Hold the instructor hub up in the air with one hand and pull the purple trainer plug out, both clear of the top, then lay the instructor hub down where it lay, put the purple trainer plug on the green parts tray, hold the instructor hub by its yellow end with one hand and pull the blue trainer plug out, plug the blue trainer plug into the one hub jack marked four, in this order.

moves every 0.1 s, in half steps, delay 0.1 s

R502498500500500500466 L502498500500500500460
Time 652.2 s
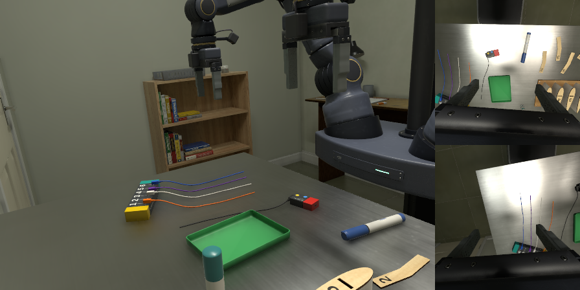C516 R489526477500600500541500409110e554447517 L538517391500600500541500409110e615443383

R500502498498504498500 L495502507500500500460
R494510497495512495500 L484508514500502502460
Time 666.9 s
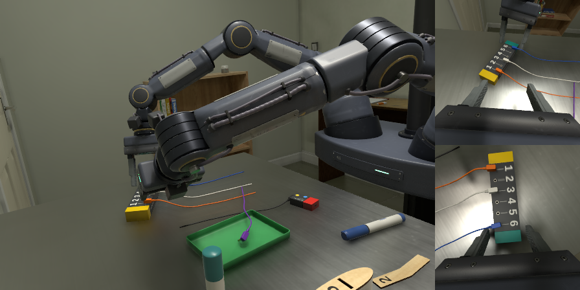C516 R445577447501593463400500498070e514488488 L463564405468561572591500541076e557504373

hold
hold
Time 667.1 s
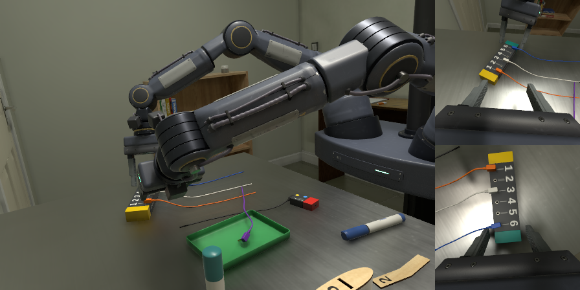C516 R445577447501593463400500498070e514488488 L463564405467561572591500541076e557504373

hold
hold
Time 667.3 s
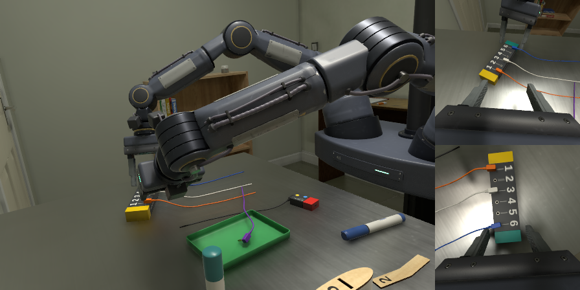C516 R445577447501593463400500498070e514488488 L463564405467561572591500541076e557504373

hold
hold
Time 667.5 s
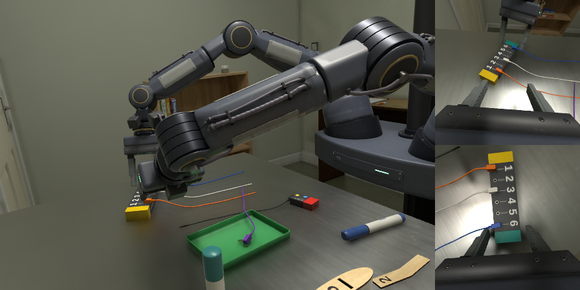C516 R445577447501593463400500498070e514488488 L463564405467561572591500541076e557504373

hold
hold
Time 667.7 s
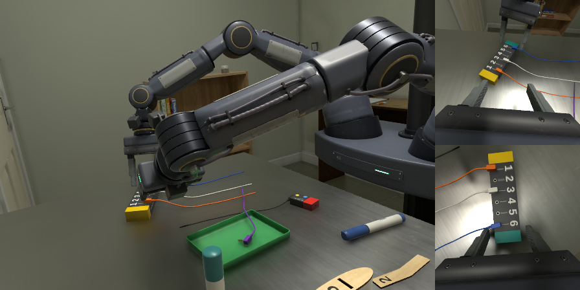C516 R445577447501593463400500498070e514488488 L463564405467561572591500541076e557504373

hold
hold
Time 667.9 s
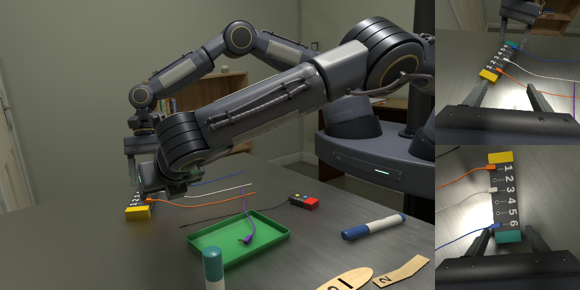C516 R445577447501593463400500498070e514488488 L463564405467561572591500541076e557504373

hold
hold
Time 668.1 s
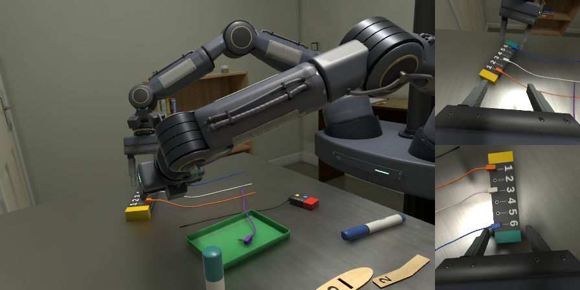C516 R445577447501593463400500498070e514488488 L463564405467561572591500541076e557504373

hold
hold
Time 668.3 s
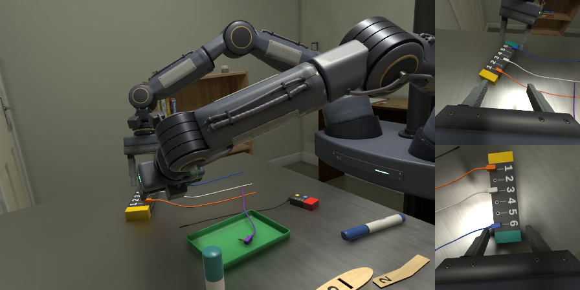C516 R445577447501593463400500498070e514488488 L463564405467561572591500541076e557504373

hold
L504498500
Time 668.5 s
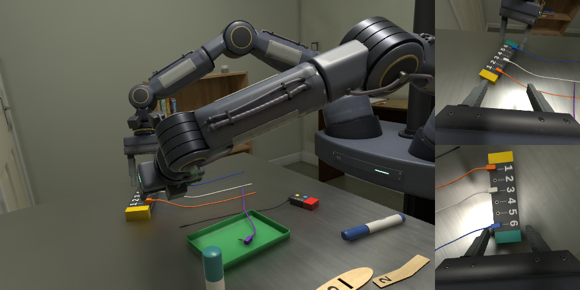C516 R445577447501593463400500498070e514488488 L463564405467561572591500541076e557504373

hold
R502502500500498500500
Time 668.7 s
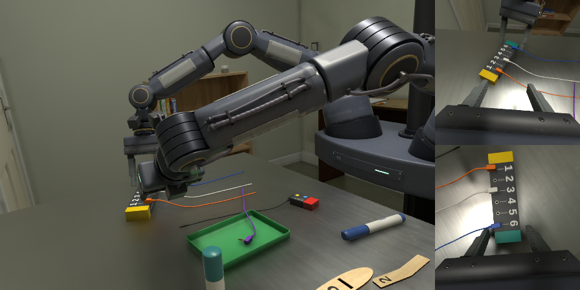C516 R445577447501593463400500498070e514488488 L463564405467561572591500541076e557504373

R502508500
R502514502
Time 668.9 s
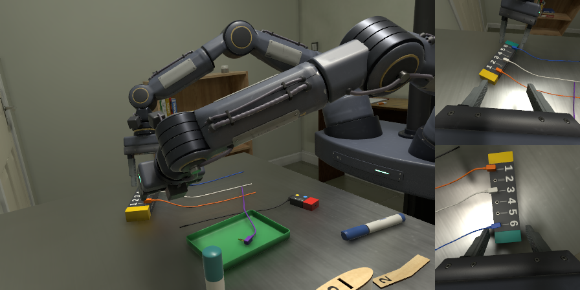C516 R445577447501593463400500497070e513489487 L464564404467561572591500541076e557504373

R504514500500498502460
R504510500500498502460
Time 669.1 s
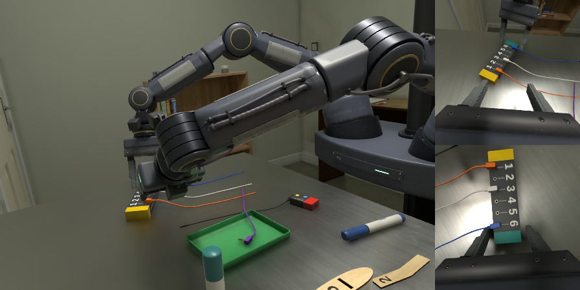C516 R445578448501593463400500497070e513489487 L464564404467561572591500541076e557504373

R504502500500500500460
hold
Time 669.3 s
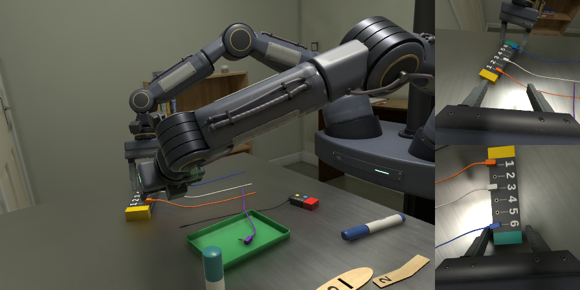C516 R445580447501593463400500496070e513490487 L464564404467561572591500541076e557504373

R502498500500500500500
R502498500500500500460
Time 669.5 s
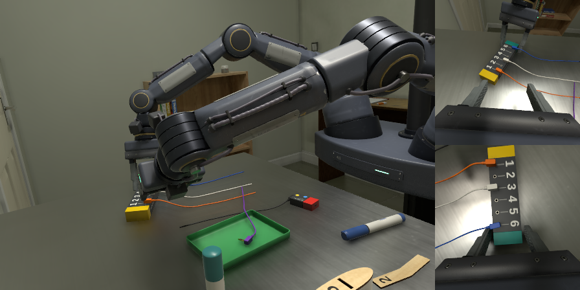C516 R445580447501593463400500497051e513490487 L464564404467561572591500541076e557504373

R502498500500500500490
R502498500500496500490
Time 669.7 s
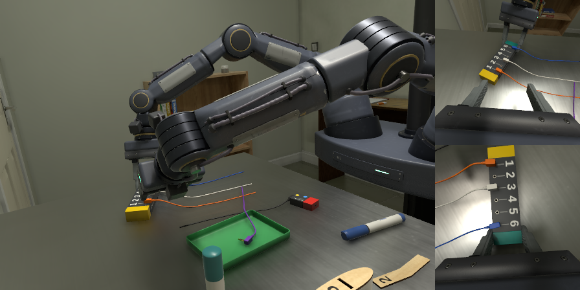C516 R445580447501593463400500497050e513490487 L464564404467561572591500541076e557504373

R502498500500490502490
R502498498500484500500
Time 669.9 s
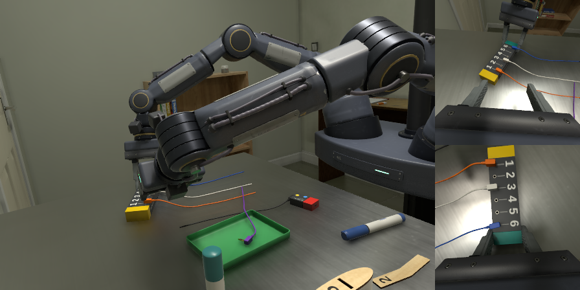C516 R445580447502593463400500495050e513491487 L464564404467561572591500541076e557504373

R502498496500478500500
R502498496500474500500
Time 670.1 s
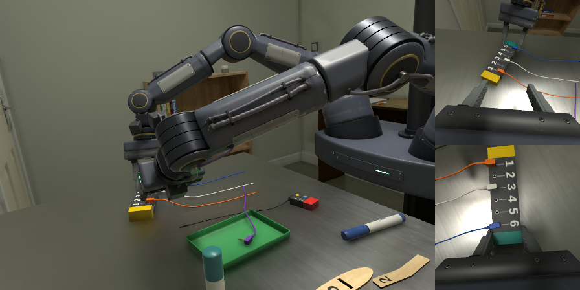C516 R445580447505593463401500488050e512493487 L464564404467561572591500541076e557504373

R502498498500472500500
R500498498500472500500
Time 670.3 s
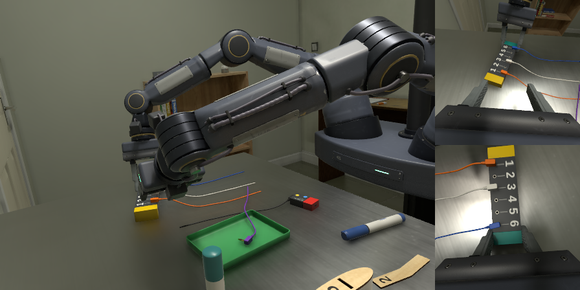C516 R445580447508593464402500478050e511496487 L463564404467561572591500541076e557504373

R502500496500472500500
R502500496500476502500
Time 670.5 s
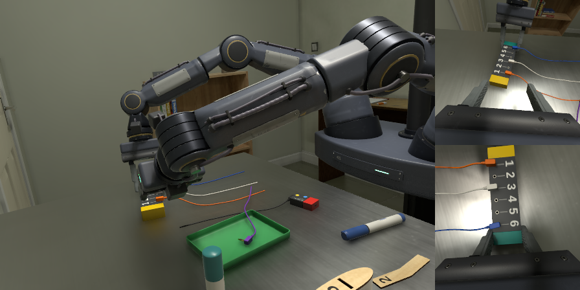C516 R445580447511593464404500471050e510498486 L464564404467561572591500542076e557504373

R502500498500482500520
R502500500500490500500 L502506504
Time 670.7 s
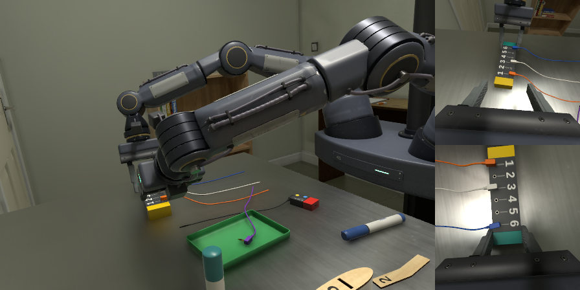C516 R445580446514593466408500462050e509502485 L464564404467561572591500541076e557504373

L501518508
R502488502502500502500 L499526512
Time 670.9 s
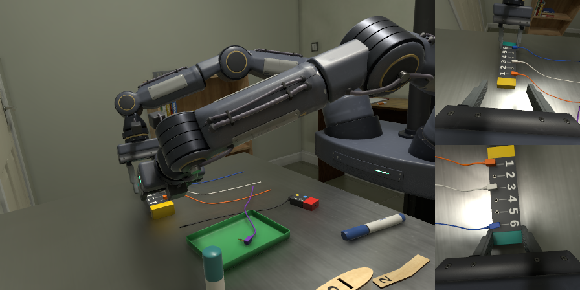C516 R444580446516593466409500458050e509504485 L463565405467561572591500541076e557505373

R501472508504500504500 L499528512
R500448514509496505500 L499520508
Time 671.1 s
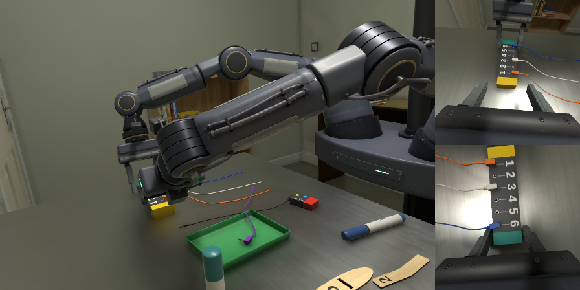C516 R444579446516593467409500458066e509504485 L463567406468561572591500541076e557506373

R498430520513488509460
R502436514511472511460
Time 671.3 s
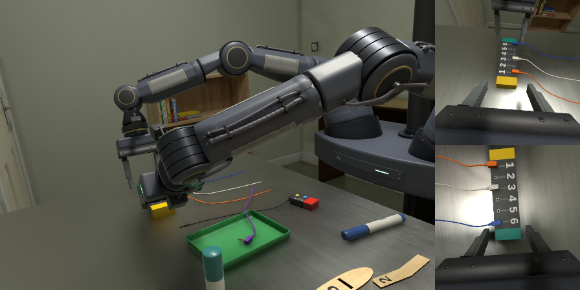C516 R444573448514595471410500456070e510498484 L463570407467561572591500541076e556508374

R509464505508454513460
R514490498505442511460
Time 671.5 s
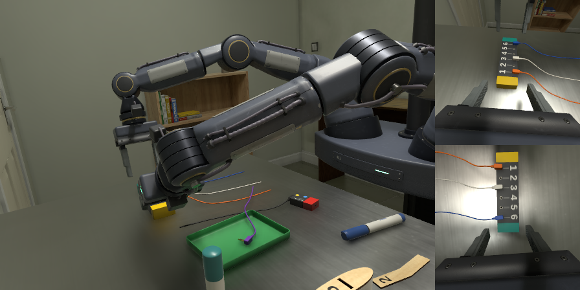C516 R444567449513596475414498449068e511497484 L463570407467561572591500541076e556508374

R513498494505438511463
R513500494503438512500
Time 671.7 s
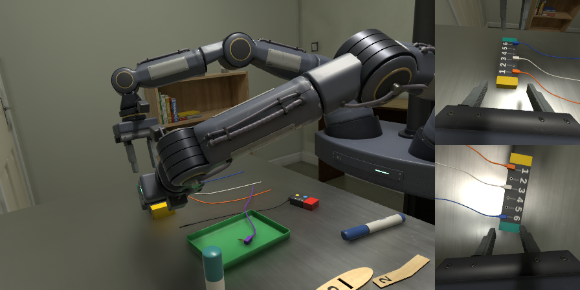C516 R445566449513597479426496432039e512496483 L463570407467561572591500541076e556508374

R513500494503438512500
R513498494503438512500 L504498502
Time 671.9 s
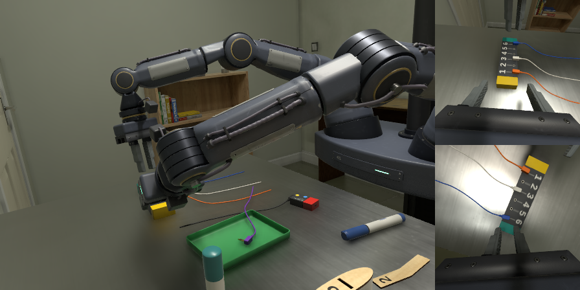C516 R446567448513598485449494414016e512495480 L463570407467561572591500541076e556508374

R513500494503438512500
R513500494503438512500
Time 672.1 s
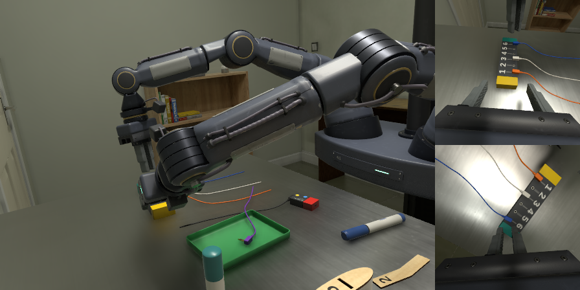C516 R447567448513598488464493407016e513495480 L463570407467561572591500541076e556508374

R513500494503440512500
R513498492503438512500
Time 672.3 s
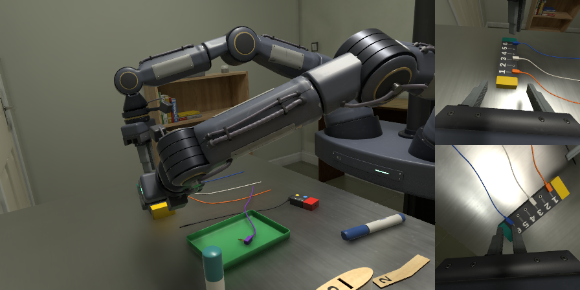C516 R448567447511599492486493401016e514492479 L463570407467561572591500541076e556508374

R511498493503440512500
R509498493503440512500
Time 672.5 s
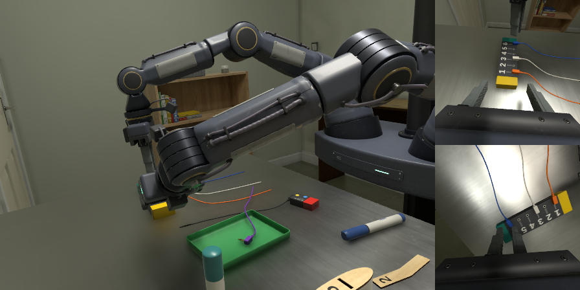C516 R449567446507600496515495401016e516488478 L463570407467561572591500541076e556508374

R509498493503442510500
R509498495503452508500
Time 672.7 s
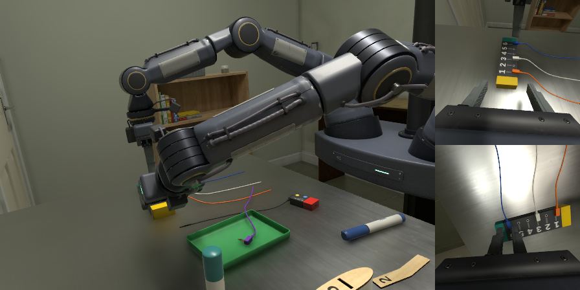C516 R450567445504600498536497407016e517486478 L463570407467561572591500541076e556508374

R508498497503466508500
R506498497500480504500
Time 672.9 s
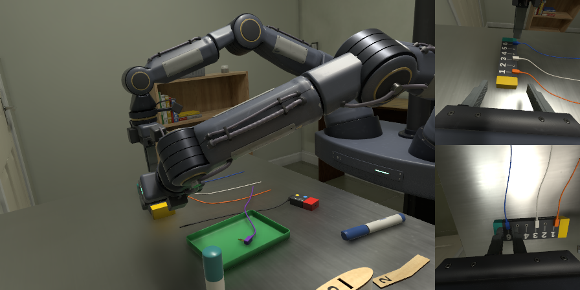C516 R450567445502600499548498412016e517485478 L463570407467561572591500541076e556508374

R504498500500492502500
hold
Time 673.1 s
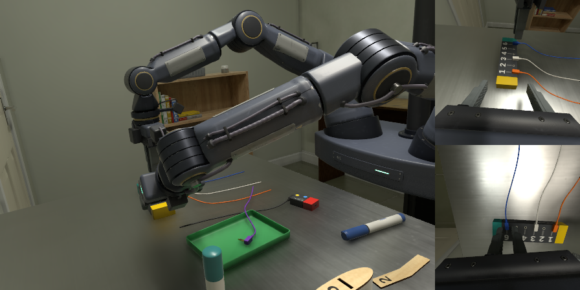C516 R451567444500600500556500417016e518484478 L463570407467561572591500541076e556508374

hold
hold
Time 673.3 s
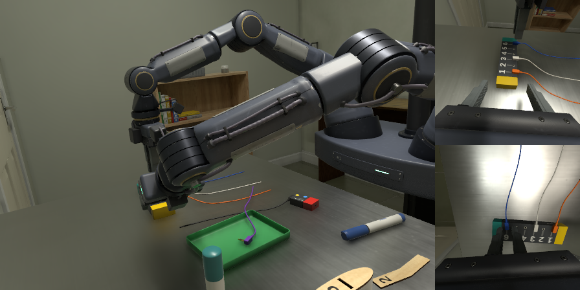C516 R451567445500600500556500417016e518484478 L463570407467561572591500541076e556508374

hold
hold
R502500502
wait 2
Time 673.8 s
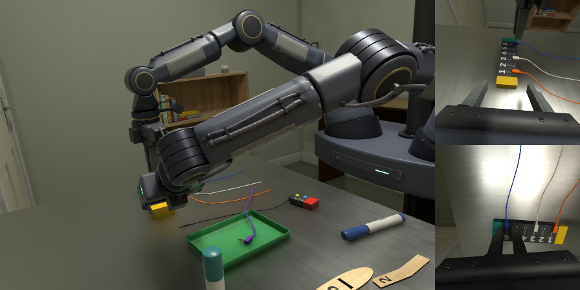C516 R451567445500600500556500417016e518484478 L463570407467561572591500541076e556508374

hold
R500510500 L497508510498500500494
R498522500 L493520523
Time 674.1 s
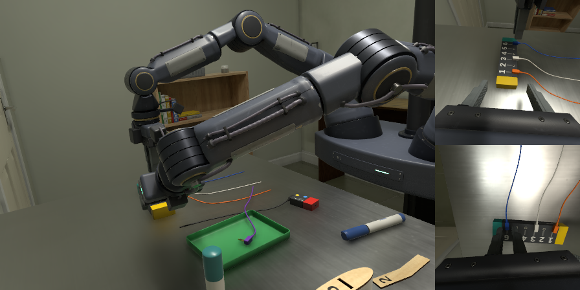C516 R450568445500600500556500417016e518484478 L462570407467562572591500542076e556508375

R500528502 L488530534
R502524500 L486532534
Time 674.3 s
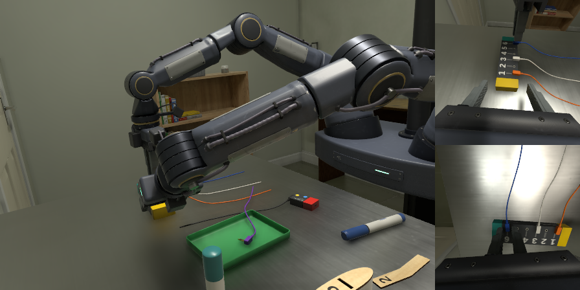C516 R450571445500600500556500417016e517486477 L461574411468562571591500541076e554511377

R502518500500502500500 L490530531
R502514502 L493524525
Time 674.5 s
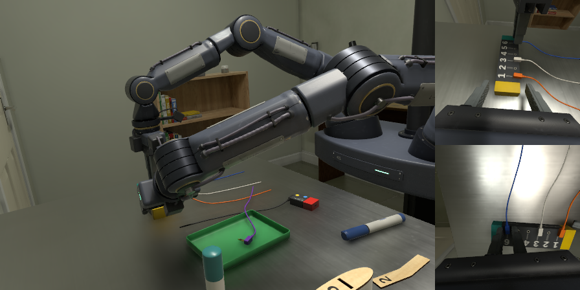C516 R450573445500600500555500417016e517487477 L459577414468562571591500541070e553515380

R502508502 L496512515
R504504500500500500484 L501502506500498500460
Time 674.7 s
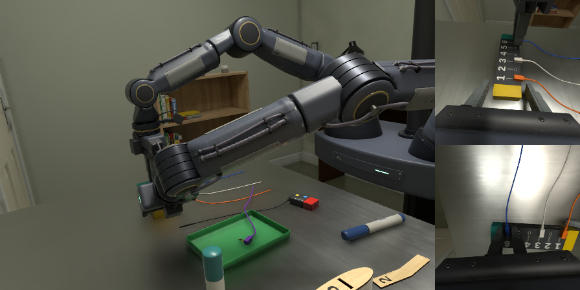C516 R450574445500600500555500416016e516487477 L459579416468562571591500541070e552516381

L504498500500498500460
L504498500500500500460
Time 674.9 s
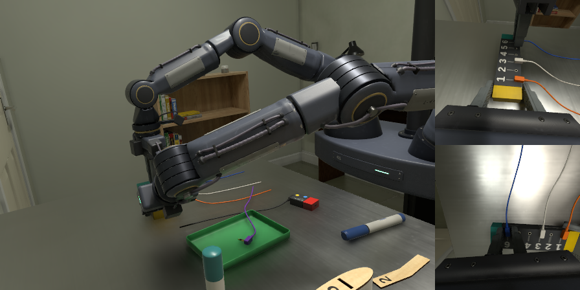C516 R450575445500600500555500416016e516488477 L458579416467562571591500542050e552517381

L504498500500500500490
L504498500500500502490
